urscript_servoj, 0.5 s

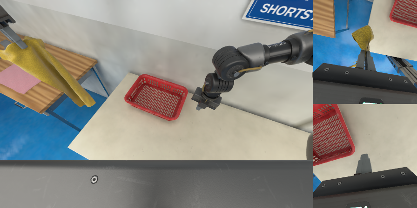R joints 98 33 -114 128 -70 -11 32, 427 -218 1073, 9 1 -100, -49 -87 -6, 0. L joints 141 39 -147 76 -82 40 -94, 532 494 1348, 0 -1 -100, -42 -91 0, 4. Torso joints 917. Base. Head 0 58. Camera 119 0 1598, 53 0 -85, 0 -100 0
servoj([1.7146, 0.5706, -1.9841, 2.2253, -1.2193, -0.1936, 0.5555]) # right
rq_move(255) # right
servoj([2.4573, 0.6875, -2.5584, 1.3297, -1.4236, 0.7023, -1.6401]) # left
rq_move(246) # left
set_torso([0.917])
set_base([0.000, 0.000, 0.0000])
set_head([0.0008, 1.0116])

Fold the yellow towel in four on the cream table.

servoj([2.4577, 0.6875, -2.5579, 1.3303, -1.4240, 0.7019, -1.6382]) # left
rq_move(255) # left
